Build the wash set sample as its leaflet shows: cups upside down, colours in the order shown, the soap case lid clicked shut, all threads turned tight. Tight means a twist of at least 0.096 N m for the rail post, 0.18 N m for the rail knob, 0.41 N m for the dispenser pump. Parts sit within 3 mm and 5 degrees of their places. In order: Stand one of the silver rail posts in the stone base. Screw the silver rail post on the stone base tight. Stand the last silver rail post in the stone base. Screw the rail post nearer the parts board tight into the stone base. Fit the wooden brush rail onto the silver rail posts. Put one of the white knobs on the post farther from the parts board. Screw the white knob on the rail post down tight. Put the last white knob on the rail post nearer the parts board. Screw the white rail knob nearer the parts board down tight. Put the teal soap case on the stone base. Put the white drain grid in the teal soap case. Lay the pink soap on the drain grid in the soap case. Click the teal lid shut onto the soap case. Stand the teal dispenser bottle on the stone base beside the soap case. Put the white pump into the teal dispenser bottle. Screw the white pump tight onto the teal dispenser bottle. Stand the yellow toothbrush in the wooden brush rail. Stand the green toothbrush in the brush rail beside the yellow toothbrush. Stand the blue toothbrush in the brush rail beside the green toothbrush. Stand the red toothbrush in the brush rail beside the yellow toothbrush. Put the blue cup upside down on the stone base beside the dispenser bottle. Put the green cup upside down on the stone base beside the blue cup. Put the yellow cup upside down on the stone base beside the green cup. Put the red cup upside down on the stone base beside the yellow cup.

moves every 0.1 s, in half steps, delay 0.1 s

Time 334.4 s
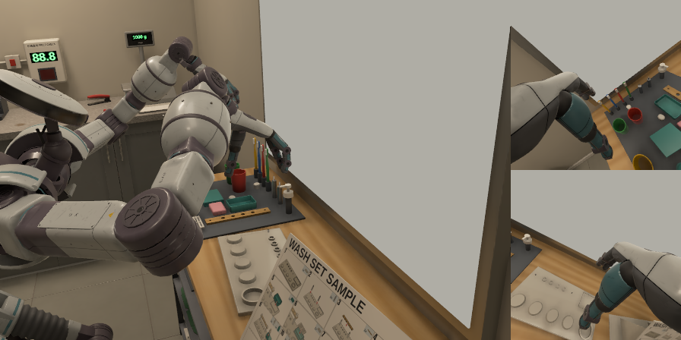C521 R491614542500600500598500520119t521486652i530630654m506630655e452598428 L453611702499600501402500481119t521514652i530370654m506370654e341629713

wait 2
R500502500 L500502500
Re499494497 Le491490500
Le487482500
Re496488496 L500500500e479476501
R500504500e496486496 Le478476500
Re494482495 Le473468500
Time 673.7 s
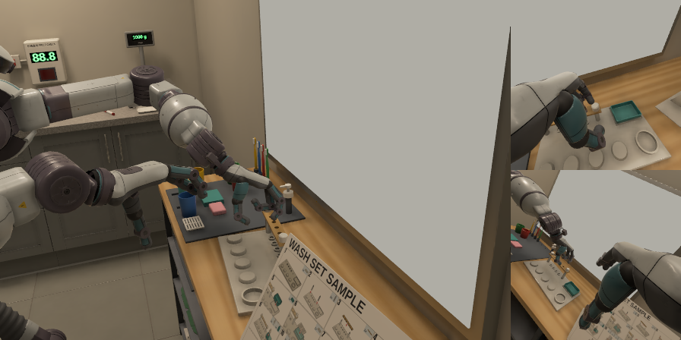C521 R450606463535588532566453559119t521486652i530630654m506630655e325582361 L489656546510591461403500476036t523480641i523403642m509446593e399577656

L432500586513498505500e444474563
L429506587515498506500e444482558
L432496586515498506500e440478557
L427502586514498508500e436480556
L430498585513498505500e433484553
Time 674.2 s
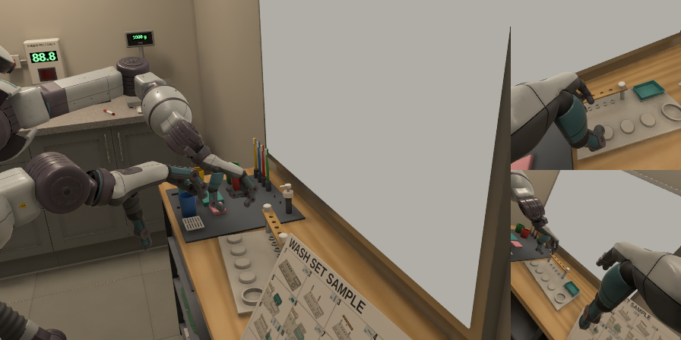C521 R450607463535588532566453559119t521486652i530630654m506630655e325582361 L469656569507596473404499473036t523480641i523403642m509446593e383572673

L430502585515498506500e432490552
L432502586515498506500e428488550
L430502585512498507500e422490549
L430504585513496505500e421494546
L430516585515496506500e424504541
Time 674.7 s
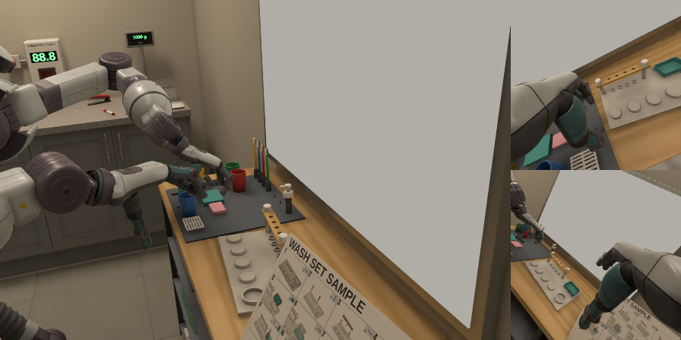C521 R450606463535588532566453559119t521486652i530630654m506630655e325581361 L450656593504599484404499471036t523480641i523403642m509446593e363569687

L433530582515498506500e426514537
L443548574513498505500
L452572560511498506500
L466582543509498505500e482530508
L479580527507498504500
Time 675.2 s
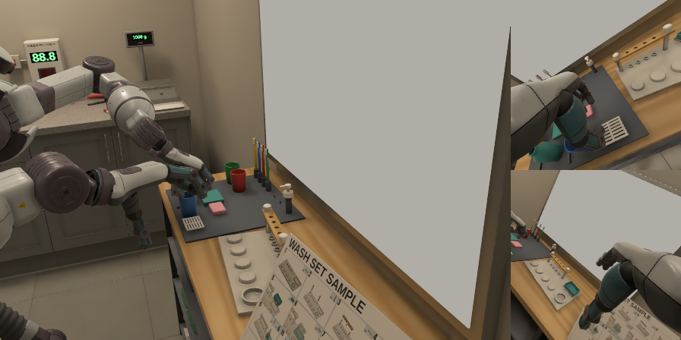C521 R450606463535588532566453559119t521486652i530630654m506630655e325582361 L433666613501600496405500469036t523480641i523403642m509446593e344574697

L488562514
L492544507504500500500
L498520504503500499500
L499506502
hold
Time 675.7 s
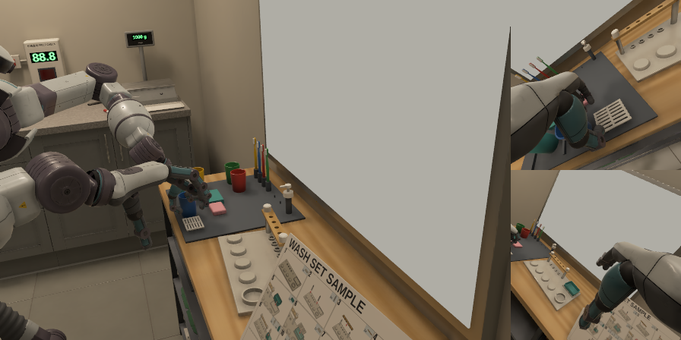C521 R450606463535588532566453559119t521486652i530630654m506630655e325582361 L429681617500600500405500468036t523480641i523403642m509446593e345580697

L500500500
hold
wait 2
L503508490
L506516480
L508524472e542508481
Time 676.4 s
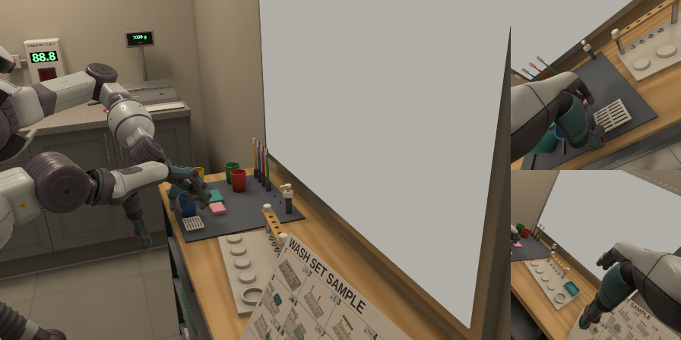C521 R450606463535588532566453559119t521486652i530630654m506630655e325582361 L429681617500600500405500468036t523480641i523403642m509446593e346580697

L511528472e542512481
L508526477501500498500e533512486
L502520488
L500512496
hold
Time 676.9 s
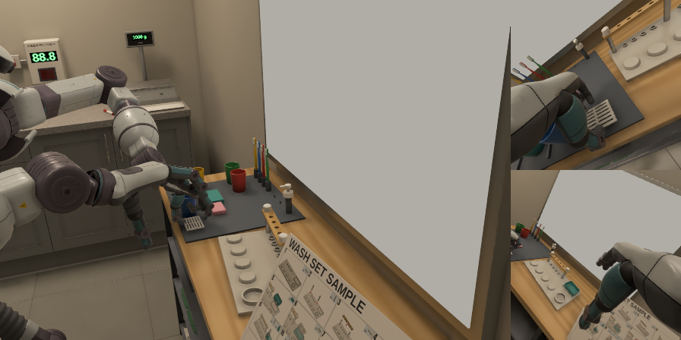C521 R450606463535588532566453559119t521486652i530630654m506630655e325582361 L431688611500600500405500468036t523480641i523403642m509446593e354583693

hold
hold
L500502500
L500506500
L500508500
L502508501
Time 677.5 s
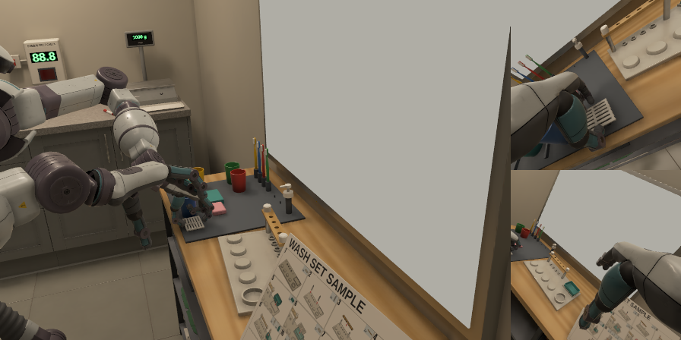C521 R450606463535588532566453559119t521486652i530630654m506630655e325582361 L431689611500600500405500468036t523480641i523403642m509446593e355584693

L502508501
L500510500498500499500
hold
L499504502
hold
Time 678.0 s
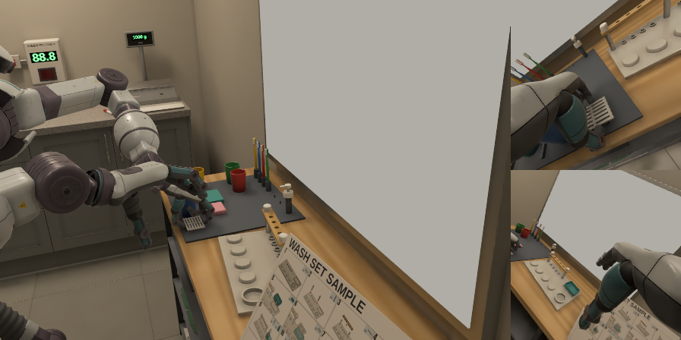C521 R450606463535588532566453559119t521486652i530630654m506630655e325582361 L431691611500600500405500468036t523481641i523403642m509446593e355585693

hold
Li499501501
Lt500495499i500506499m500500499
L500502500t501490498i502511498m500500496
Lt501485497i502515496
L501504498m500500496
Lm500500496
L500504500i502513497m500500496
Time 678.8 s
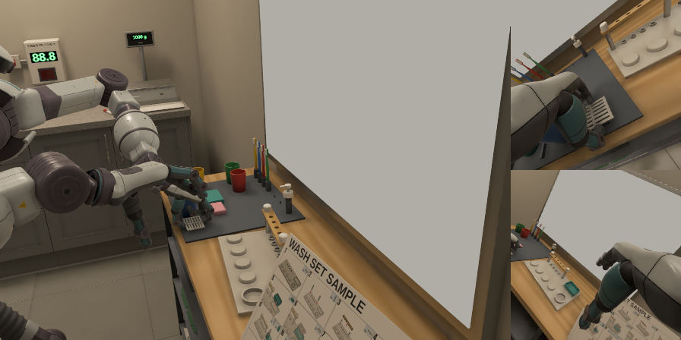C521 R450606463535588532566453559119t521486652i530630654m506630655e325582361 L431692611500600500405500468034t523479640i523405642m509446588e355585693

Lm500500496
hold
Lm500500496
hold
Lm500500497
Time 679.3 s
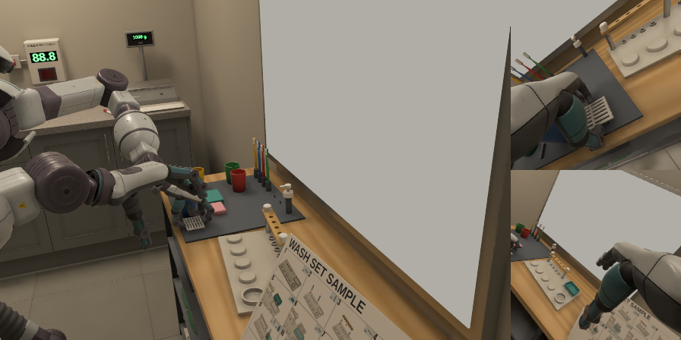C521 R450606463535588532566453559119t521486652i530630654m506630655e325582361 L431692611500600500405500468034t522479640i523405642m509445583e355586693

Lm500499498
hold
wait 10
L500502500
L500494500
L500482500
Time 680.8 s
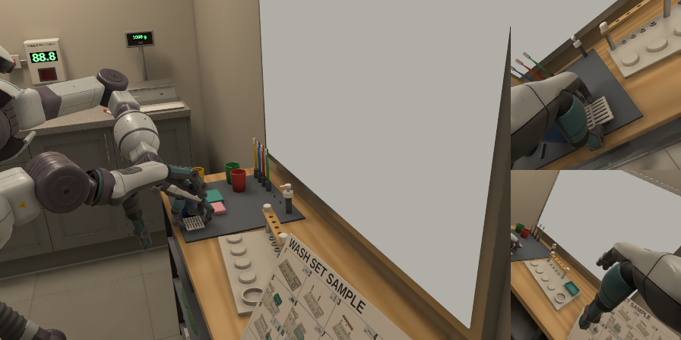C521 R450606463535588532566453559119t521486652i530630654m506630655e325582361 L431692611500600500405500468034t522479640i523405642m509444579e355586693

L501462498
L505444496e489472508
L507422490497502501500e488460505
L513406484496502500500e489454503
L521398477494500499500e496452500
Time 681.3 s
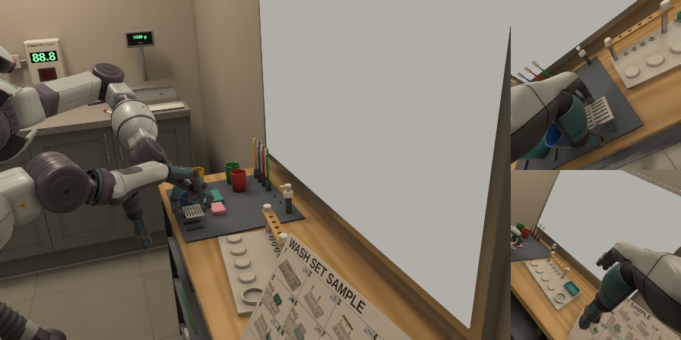C521 R450606463535588532566453559119t521486652i530630654m506630655e325582361 L433677609501600498405500469034t522479640i523405642m509444579e352580694

L527400467494502499500e508454493
L540412451491502500500e530458482
L551428439489502499500e548464474
L563448429488504498500e562472465
L566470422486504497500e570486458
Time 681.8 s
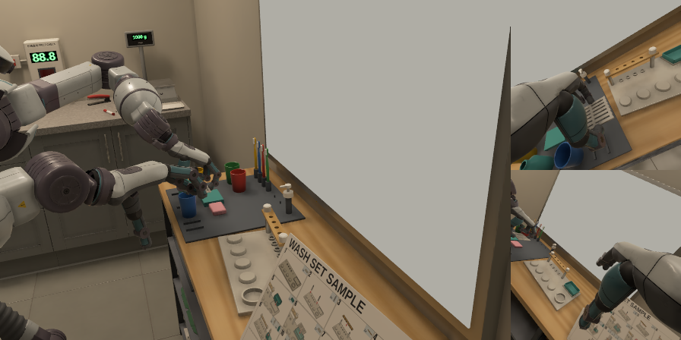C521 R450607463535588531566453559119t521486652i530630654m506630655e325582361 L443654597502599490405499470034t522479640i523405642m509444579e357568691

L571486418487502495500e574500451
L572496416487502495500e577508448
Re500502500 L572502416487504495500e570508449
L569504417486504497500t502487498m500500499e566516449
L572494416485502494500e563514445
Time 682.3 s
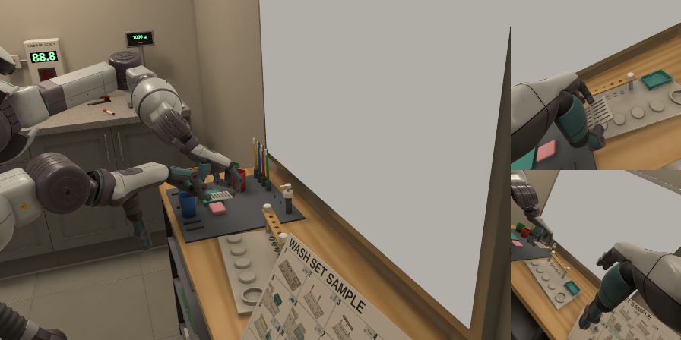C521 R450606463535588532566453559119t521486652i530630654m506630655e325583361 L463651574504598478404498473034t522479640i523405642m509444579e377568677

L569508417485502494500e560522446
L572500416485504494500e558520442
L571502418487504495500e557526440
Re500496500 L571504418487502495500e552526441
L571502418485502494500e549528438
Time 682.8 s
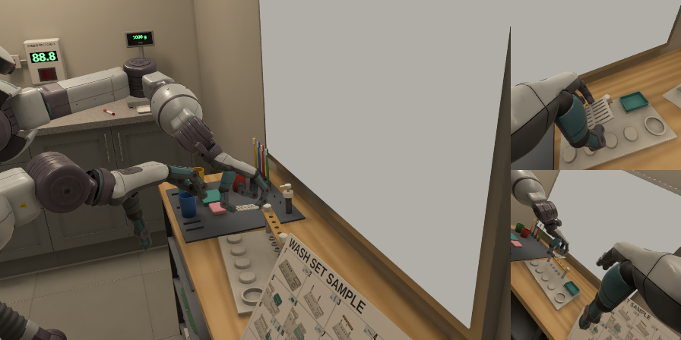C521 R450607463535588531566453559119t521486652i530630654m506630654e325583361 L482651551506594466403497476034t523479640i523405642m509444578e394572661

L571500418486502492500e546524436
L570510420485502494500e544532435
L571514418485502494500e543540432
L568530423487502495500e538548434
L556550437489502494500e528556443
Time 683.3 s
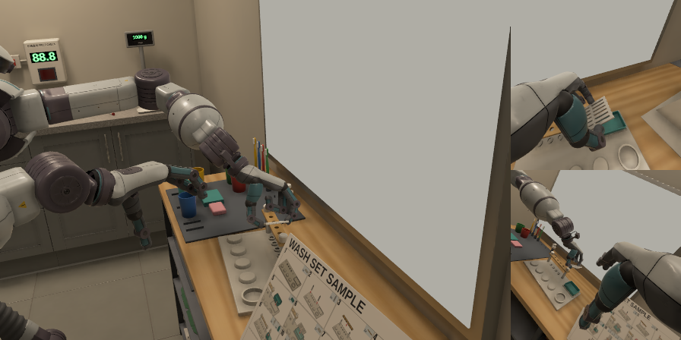C521 R450607463535588531566453559119t521486652i530630654m506630654e325582361 L502653527507588454402497479034t523479640i523405642m509444578e407579642

L542562455489500494500e520560454
L525564475493500496500e511556472
L514554487496500495500e504544484
L507548495e500538491
L505550496496500498500e500538491
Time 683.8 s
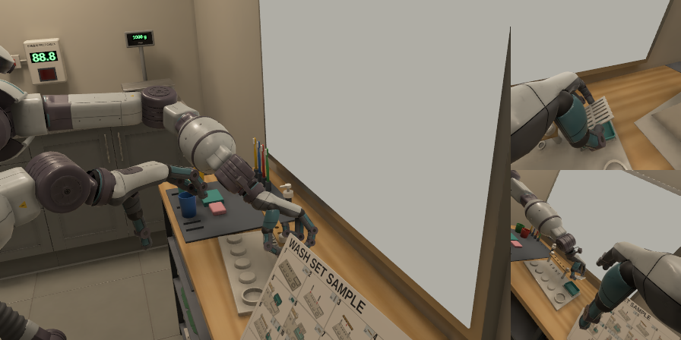C521 R450606463535588532566453559119t521486652i530630654m506630654e325582361 L510667518509585448402499480034t523479640i523405642m509444578e413591631

L504548497e499534493
L503538499
L502522501
hold
hold
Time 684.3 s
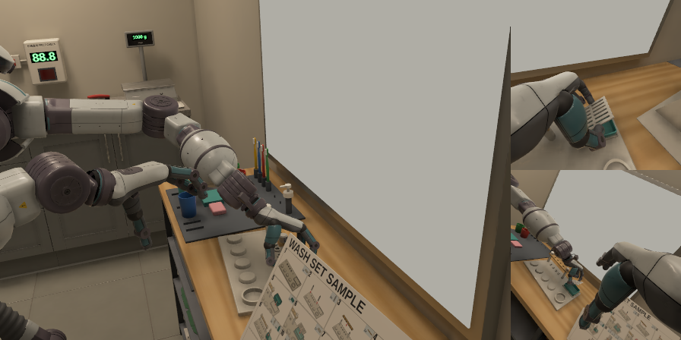C521 R450606463535588532566453559119t521486652i530630654m506630654e325582361 L511676517509584447402499481034t523479640i523405642m509444578e413599629

hold
hold
L500502500
hold
hold
hold
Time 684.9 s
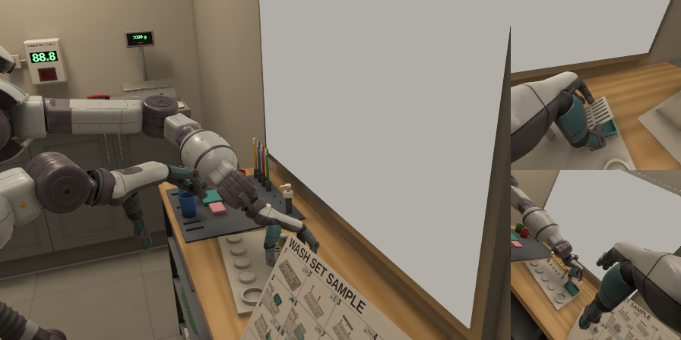C521 R450606463535588532566453559119t521486652i530630654m506630654e325582361 L511677517509584447402499480034t523479640i523405642m509444578e413599629

hold
L497502501501498498500
L497504501502498496500
L497504501502498496500
L497506501
L498510499501498498500
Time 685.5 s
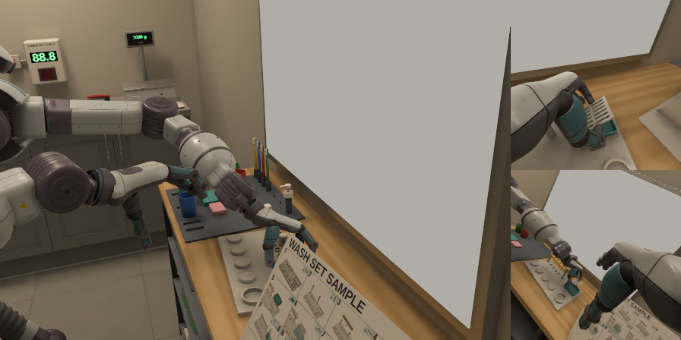C521 R450606463535588532566453559119t521486652i530630654m506630654e325582361 L510677517512585448402501479034t523479640i523405642m509444578e412600629

L500512500
L500510500
L500510500
L500512500
L500512500
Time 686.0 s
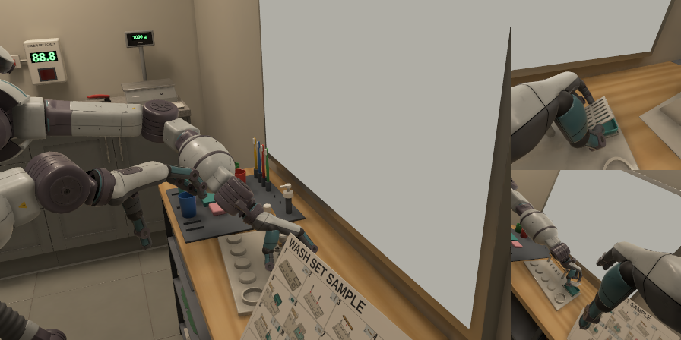C521 R450606463535588532566453559119t521486652i530630654m506630654e325582361 L510680517513585449402502479034t523479640i523405642m509444578e412603629

L500512500
L500512500
L500512500e502500496
L500510500
L500510500
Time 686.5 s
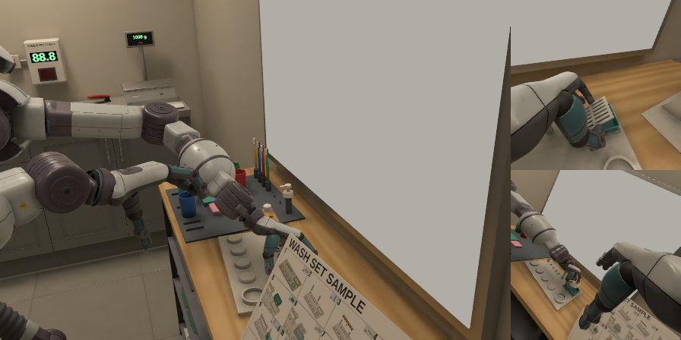C521 R450606463535588532566453559119t521486652i530630654m506630654e325582361 L510684517513585449402502478034t523479640i523405642m509444578e412605628

L500508500
L500500500
hold
hold
hold
hold
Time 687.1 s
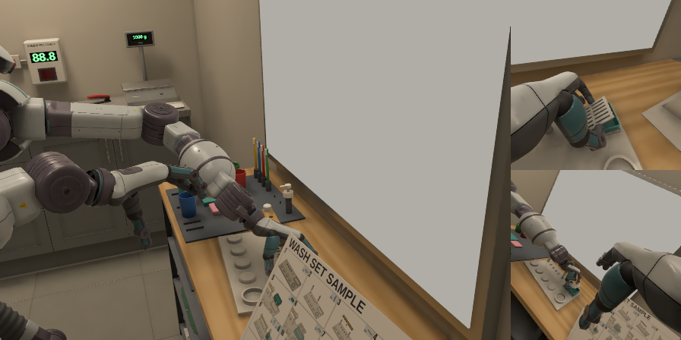C521 R450606463535588532566453559119t521486652i530630654m506630654e325582361 L510684517513585449402502478034t524480640i523405642m509444578e412605628

hold
Lt500489499i501511498
Lt500495499i500505499
Lt500500501i500500501
Lt500501501i500500501
Lt500501502i500500502
Lt499501503i500500503
Lt498501504i499499504
Lt498501504i499499504
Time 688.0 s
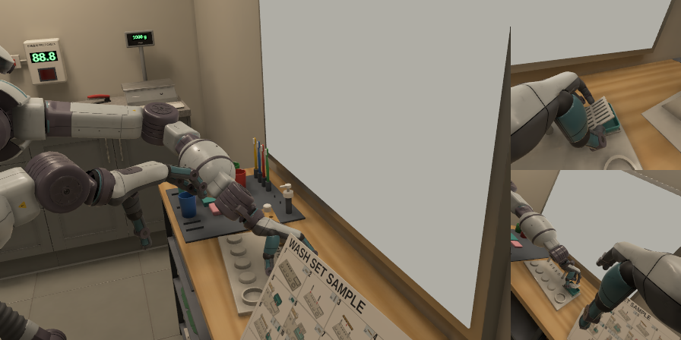C521 R450606463535588532566453559119t521486652i530630654m506630654e325582361 L510684517513585449402502478037t524481642i523402644m509444578e412605628

Lt498502503
L500492500i500500501m500501504
L500482500i500500499
L499466502m500501504
L497454505502500501500m500500506
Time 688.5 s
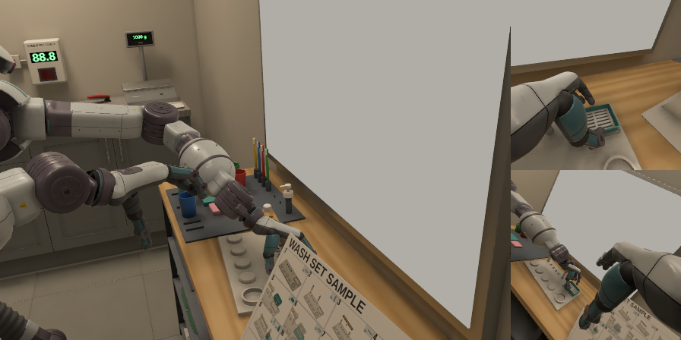C521 R450606463535588532566453559119t521486652i530630654m506630654e325582361 L510682517513585449402502478039t522483647i522402648m509445581e412604628

L495454509t500500499i500499500m500500507e500462513
L495458509502500501500m500500507e502462510
L494454511m500500505e500464513
L491448518504500502500t500501500m500500503e496460520
L481440535506500501500m500500502e487450536
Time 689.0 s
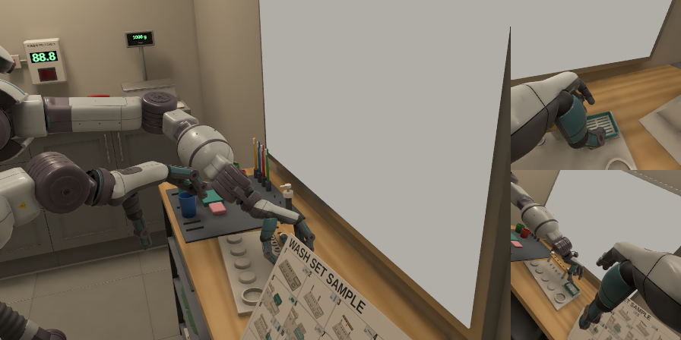C521 R450607463535588532566453559119t521486652i530630654m506630654e325582361 L509670519513585450402502478039t522483646i522401647m509446591e412595632

L470436556508498502500e480442550
L460450574509498505500e472448562
L454470586511498506500e463458569
L452486594513498505500e458466570
L453494597513498505500e454468569
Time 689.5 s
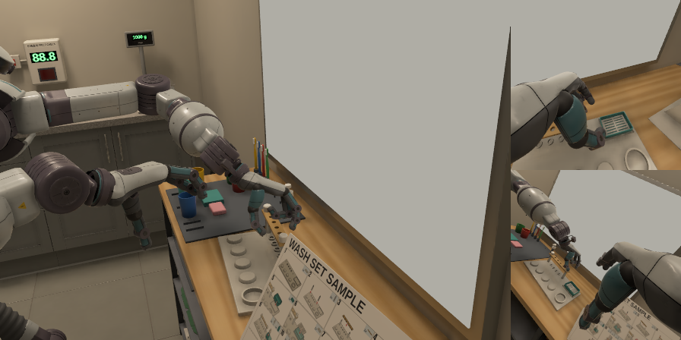C521 R450606463535588532566453559119t521486652i530630654m506630654e325582361 L500657536512589456403501476040t522484646i522401647m509446593e405583646

L450502598511498506500e450476568
L451500596511500506500e444476570
L450502598512498507500e446480564
L450500598513498505500e442480562
L451502596512498504500e438480562
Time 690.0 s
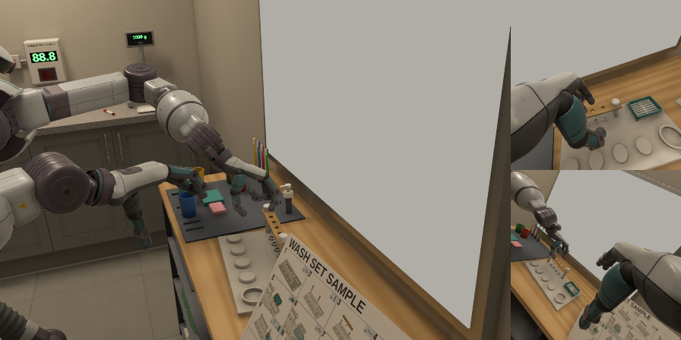C521 R450606463535588532566453559119t521486652i530630654m506630654e325582361 L487656562510594466403501474040t522484646i522401647m509446593e391576665

L453500597511498506500e439484556
L450502598512498507500e434484556
L451500596512498507500e434482551
L451500596512498504500e431484549
L451504596512498504500
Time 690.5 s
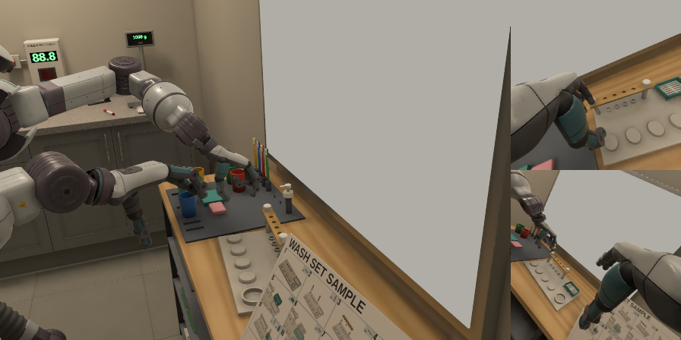C521 R450606463535588532566453559119t521486652i530630654m506630654e325582361 L473656589507597476404501473040t522484646i522401647m509446593e374572681

L459506585512498504500
L465518570509498505500
L478528545507498504500e474504515
L489532521
L497522505
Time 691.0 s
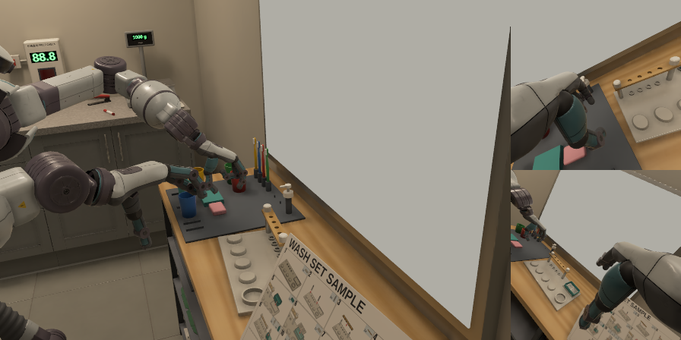C521 R450606463535588532566453559119t521486652i530630654m506630654e325582361 L463660609505599485404501471040t522484646i522401647m509446593e358573691

hold
hold
hold
Lt500502501i500497502m500500503
Lt501510505i503488506m499496522
Lt499520507i506480507m498476547
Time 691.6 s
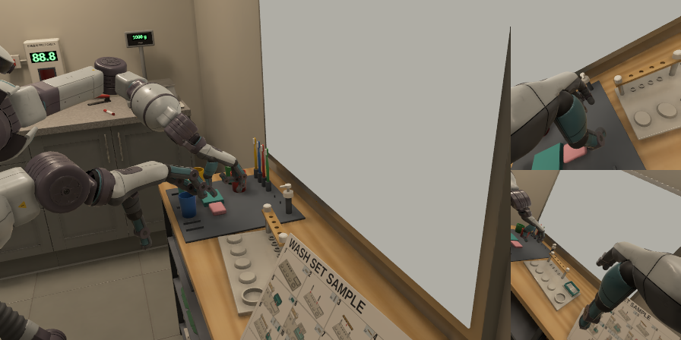C521 R450606463535588532566453559119t521486652i530630654m506630654e325582361 L462662610505599485404500471041t522484646i522400648m509446593e358574691

Lt500523505i509479505m499447555
Lt500518501i507484500m501436537
Lt501511499i506491499m503449513
Lt500505499m502472501
Lm501489499
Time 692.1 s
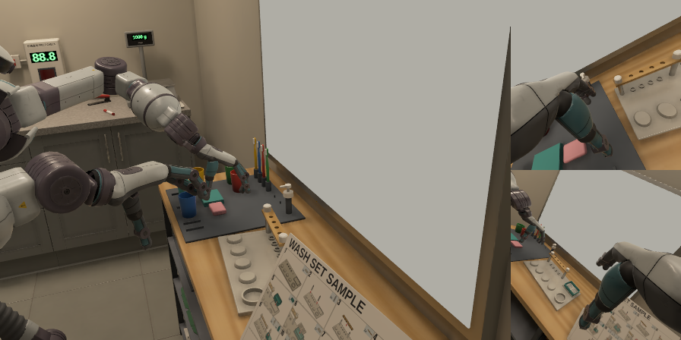C521 R450606463535588532566453559119t521486652i530630654m506630654e325582361 L462662610505599485404500471116t522512652i532372654m508381656e358574691

L499500502t499497501i500504501m500500499
L494504515502500501500t499494501i500507501m500507499
L488510532504500502500t499491501i500510501m500510500
L478516554507498504500t500490500i500510500m500511500
L470520573510498503500t500490500i500510500m500511500e455502521
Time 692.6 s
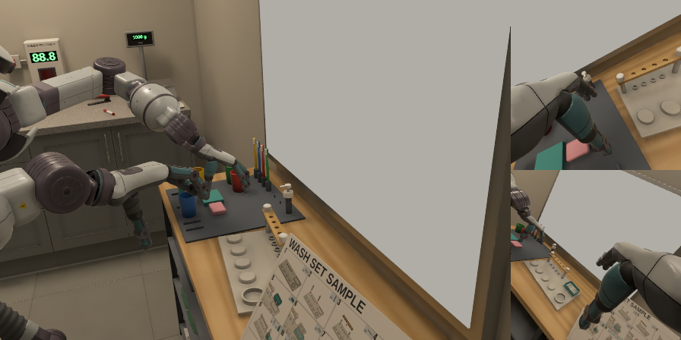C521 R450606463535588532566453559119t521486652i530630654m506630654e325582361 L461663613504599487404500471110t521508653i533378655m509377654e356574692

L466524586510498503500t500490500i500510500m500510500e440504527
L462526593510498503500t500489500i500510500m500510500e437510525
L464526589511498506500t500489500i500510500m500511500e443508522
L469522579509498505500t500490500i500504500m500505500e447506519
L478516558508498502500t500496500i500504500m500505500e458508514
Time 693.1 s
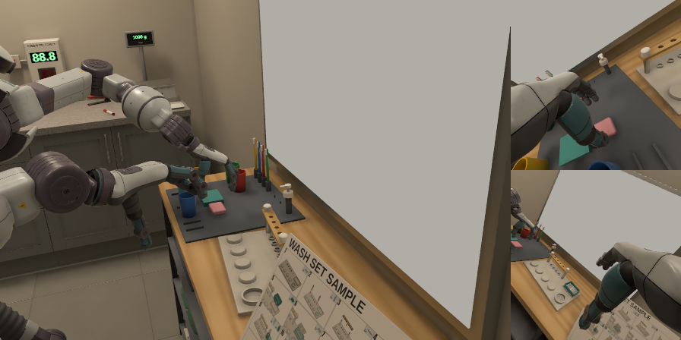C521 R450606463535588532566453559119t521486652i530630654m506630654e325582361 L451670636501600496405500469076t521491653i533395655m509394654e341576698

L486508540506498501500t500496500i500503500e476502507
L490508519t500498500i500502500m500502500
L496504507t500501500
Lt500499500i500501500m500501500
L500500500t500491500i500505500m500504500
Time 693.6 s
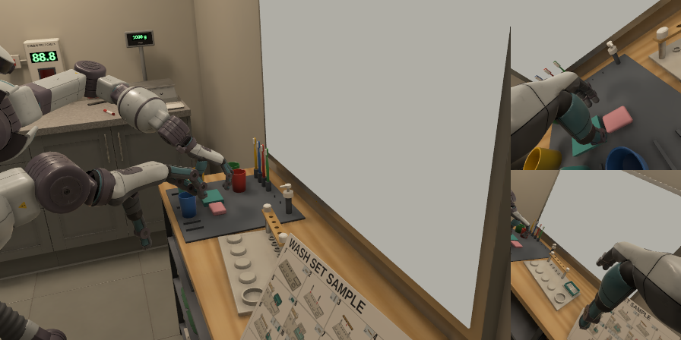C521 R450606463535588532566453559119t521486652i530630654m506630654e325582361 L448672646500600500405500468066t521485653i533399655m509399654e334577701

Lt500499500i500501500m500501500
hold
hold
hold
L505508482
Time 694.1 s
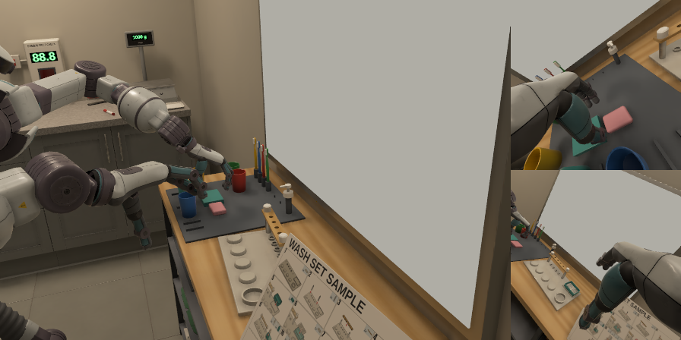C521 R450606463535588532566453559119t521486652i530630654m506630654e325582361 L448672646500600500405500468063t521484653i533400655m509400654e334577701

L509518466
L510532464
L509540471
L504542484
L500542496e516508495
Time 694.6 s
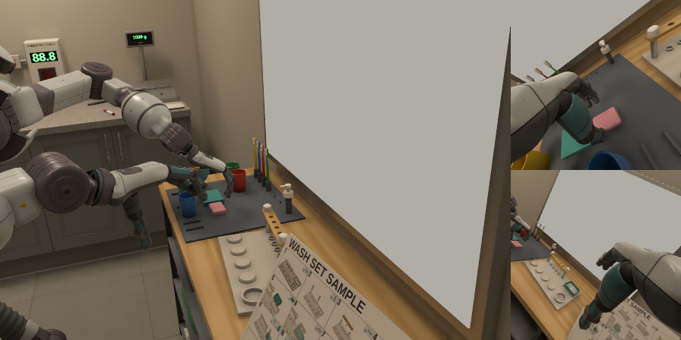C521 R450607463535588532566453559119t521486652i530630654m506630654e325582361 L449678639499600500405499468064t521484653i533400655m509400654e341579698

L499540502
L500536500
L500522500
hold
L500500500
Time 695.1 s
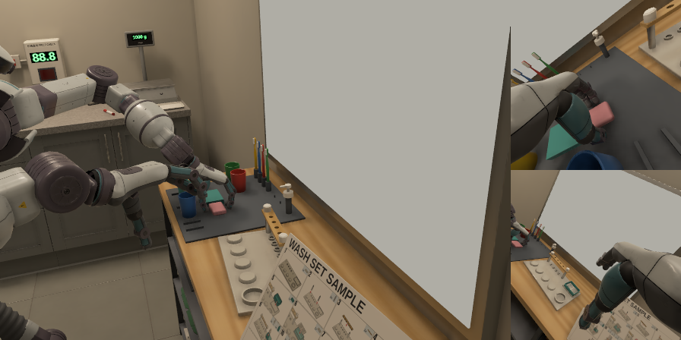C521 R450606463535588532566453559119t521486652i530630654m506630654e325582361 L449688639499600500405499468064t521484653i533400655m509400654e345582697

hold
Lt500499500i500501500m500501500
Lt500495500i500505500m500505500
hold
Lt500496500i500505500m500505500
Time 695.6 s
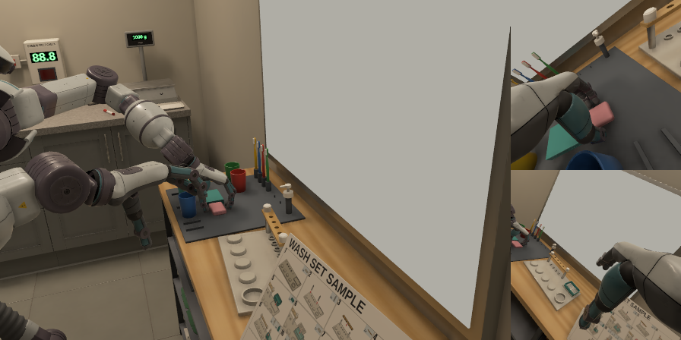C521 R450606463535588532566453559119t521486652i530630654m506630654e325582361 L449688639500600500405500468058t521482653i533403655m509403654e345582697

Lt500496500i500506500m500505500
Li500506500m500505500
Lt500496500i500506500m500505500
Lt500501500i500506500m500505500
Lt500497500i500502500m500501500
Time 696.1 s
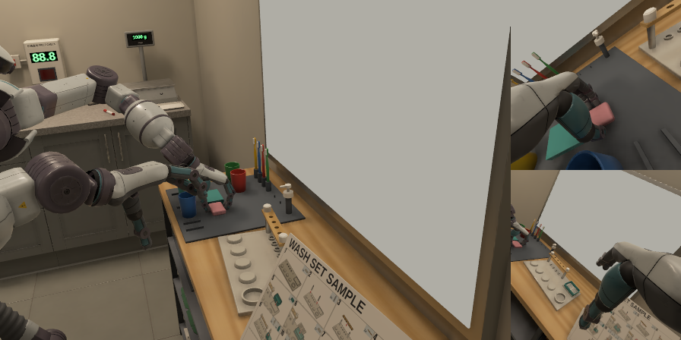C521 R450606463535588532566453559119t521486652i530630654m506630654e325582361 L449688639500600500405500468048t521478653i533410655m509410654e345582697

Lt501491499i500503499m500502499
Lt501484498i500505499m500503499
Li500506498m500505498
L500498500t501485497i499509498m500507498
L500490500m500508498
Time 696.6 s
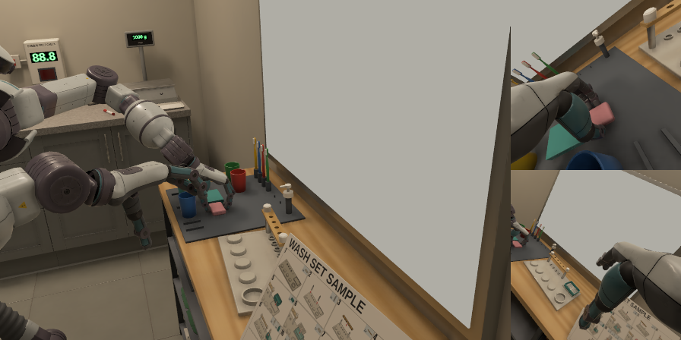C521 R450606463535588532566453559119t521486652i530630654m506630654e325582361 L449688639500600500405500468045t521476653i534411655m509410654e345582697

L500478500
L501462498t501485498
L501446494e492474502
L505424487
L509408480500502500500
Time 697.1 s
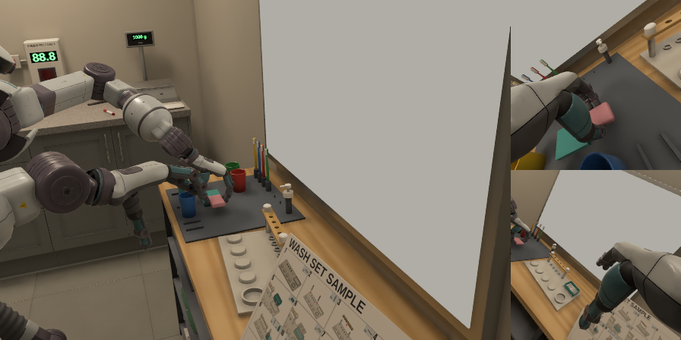C521 R450606463535588532566453559119t521486652i530630654m506630654e325582361 L450678638500600500405500468045t522477653i534412655m509411654e343579698

L516404466e510462494
L524408451502502501500e530456486
L532422431e556460476
L540440417499502502500e572464463
L547462407499504502500e582468457
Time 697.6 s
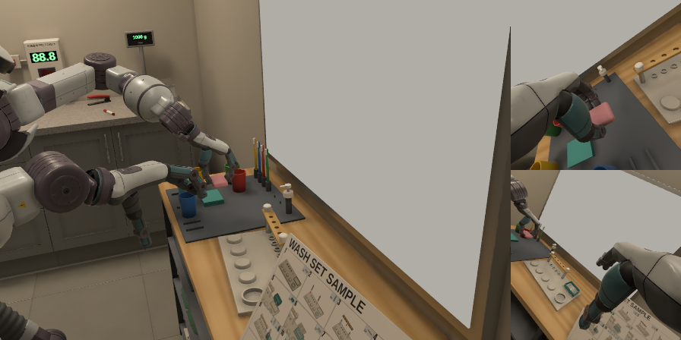C521 R450606463535588532566453559119t521486652i530630654m506630654e325582361 L456655625500600500405500470045t522477653i534412655m509411654e348570695

L549480404e591480449
L548492401500502500500e592484442
L547496398500502500500e592490438
L549498399500504500500e588494433
L549498399e582494431
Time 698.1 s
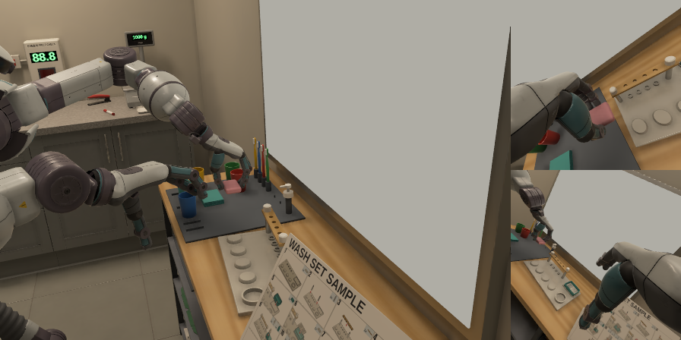C521 R450606463535588531566453559119t521486652i530630654m506630654e325582361 L469651598499600500404499472045t522477653i534412655m509411654e373564680

L546504400e576496430
L546498400499502497500e574496424
L549496399499504497500e569500421
L548500401e566506419
L548496401498502499500e559502418
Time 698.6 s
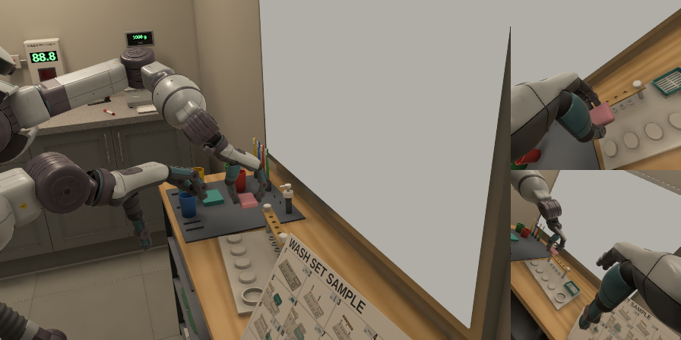C521 R450607463535588531566453559119t521486652i530630654m506630654e325583361 L483651571499600500403499475045t522477653i534412655m509411654e394563660

L546498400498504499500e558506413
L546502400e554512411
L546504400501502498500e549510408
Re500496500 L548496401501502498500e545510406
L547502403500504500500e541516406
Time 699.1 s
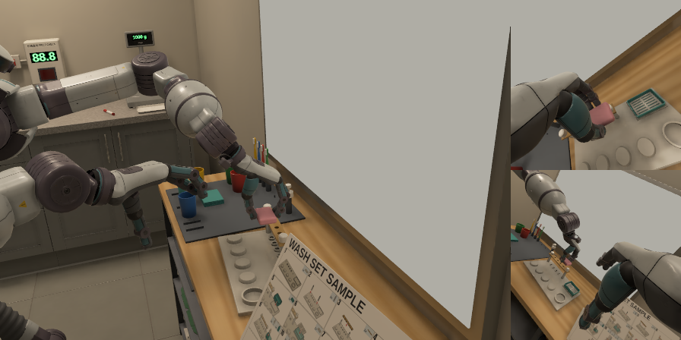C521 R450606463535588532566453559119t521486652i530630654m506630654e325581361 L496651544499600500403499477045t522477653i534412655m509411654e410565635

L545518406e536526406
L546522409499502497500e529522407
L537546427499502497500
L526564446499502497500t502484497
L517560468
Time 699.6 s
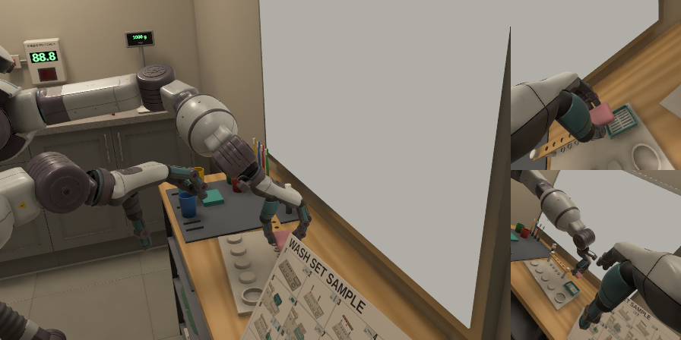C521 R450607463535588532566453559119t521486652i530630654m506630654e325581361 L507659521498600500402498479045t522477653i534412655m509411654e419572610

L510548485e505526478
L506546494
L503548495
L500544496
L503534499
